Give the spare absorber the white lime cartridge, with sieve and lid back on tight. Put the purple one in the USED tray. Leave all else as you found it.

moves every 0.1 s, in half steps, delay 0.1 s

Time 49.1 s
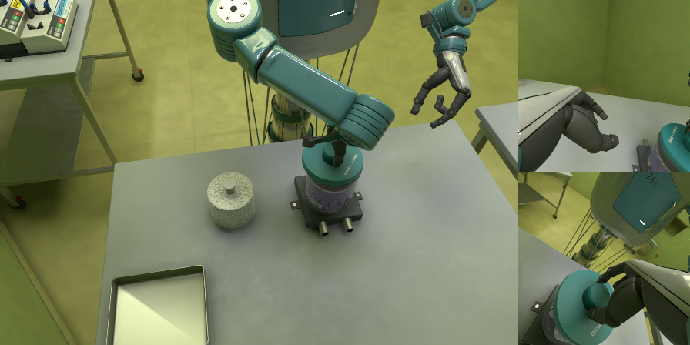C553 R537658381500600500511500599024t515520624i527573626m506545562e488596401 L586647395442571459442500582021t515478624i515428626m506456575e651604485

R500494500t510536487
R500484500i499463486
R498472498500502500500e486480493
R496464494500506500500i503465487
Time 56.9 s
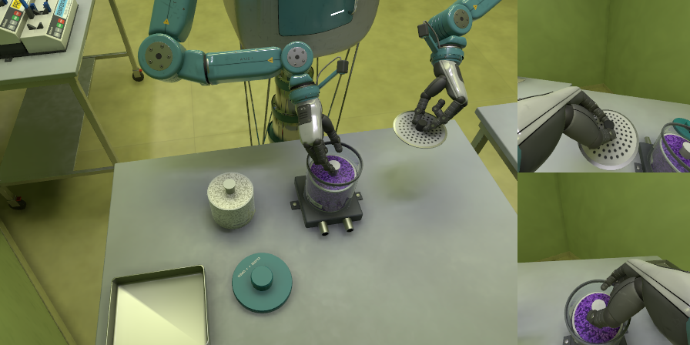C553 R536664381555580477462500408028t515516624i516576626m506544574e447626422 L586653395442571459443500582005t515468624i516441626m507455564e650606485

R500532500t500506500i500493499m500500499
R500528500t500502500i499500500m500500501e502504504
R500516502m500500501e502500500
hold
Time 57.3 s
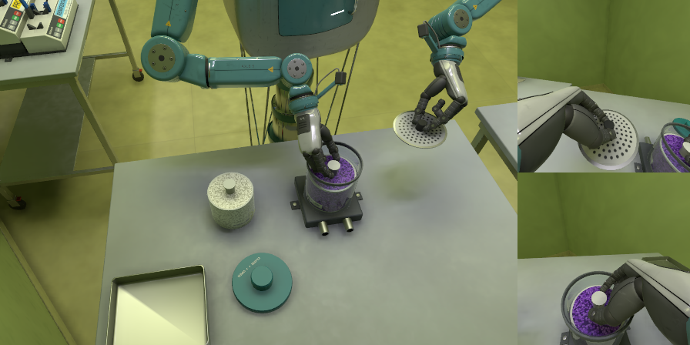C553 R536670381555580477462500408021t515521624i515571625m506544574e447628423 L586653395442571459443500582005t515468624i516441626m506455564e650606485

R500500500i500501500
hold
Lt506466484m500500499
Rt500505500i500494500
hold
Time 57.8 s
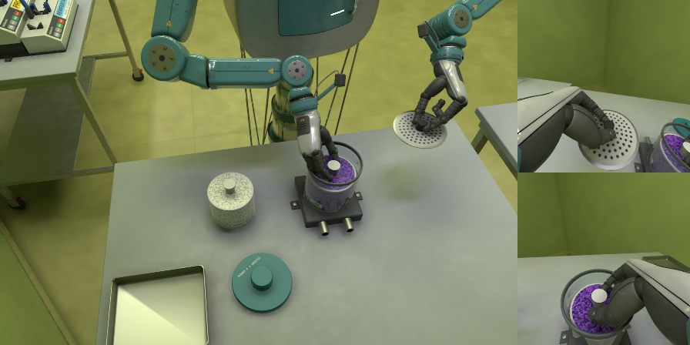C553 R536671381555580477462500408023t515521624i515573626m506544575e447628423 L586653395442571459443500582005t516468624i516441626m507455563e650606485

Rt500505500i500494500
Rt500504500i500494500
Rt500504500i500494500
Rt499504500i500494500
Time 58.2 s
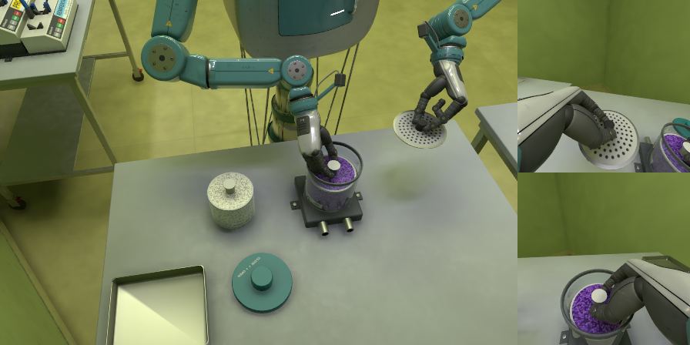C553 R536671381555580477462500408013t515527624i515565626m506544575e447628423 L586653395442571459443500582005t516468624i516441626m507455563e650606485

Rt500504500i501493500
Rt500502500i500498500
Rt501512496i502486495m500500498
Rt503526490i505474488m500500497
Rt504535484i507465481m500500497
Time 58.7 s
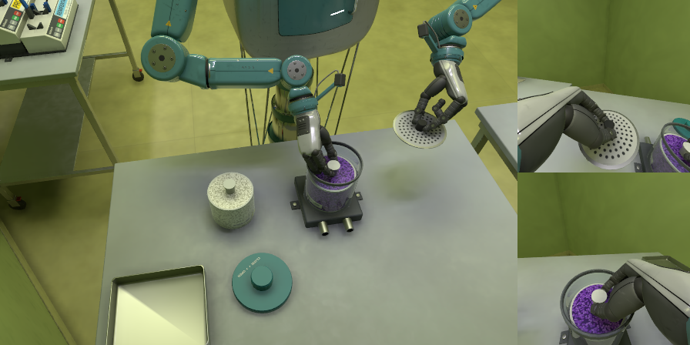C553 R536671381555580477461500408008t515530624i515561626m506544574e447628423 L586653395442571459443500582005t516468624i516441626m507455563e650606485

Rt504534485i507467482m500500497
R500492500t504534485i507466482m500500497
R500480500m500500497
R500454498m500500497
R500424498
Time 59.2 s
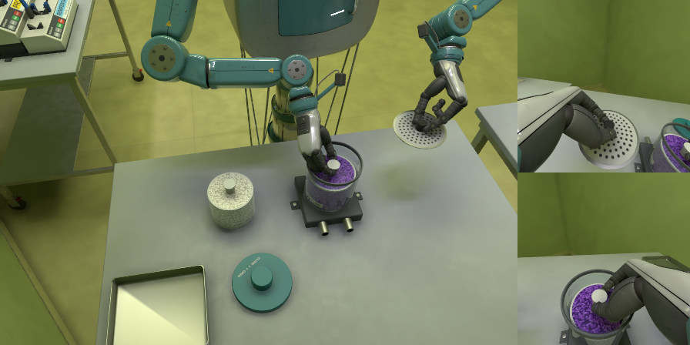C553 R536670381555580477462500408006t514531624i516560625m506544569e447628423 L586653395442571459443500582005t516468624i516441626m507455563e650606485

R500396500m500500497e500472472
R498380500e504464464
R498378500500502500500m500500497e510464463
R498386500e516466463
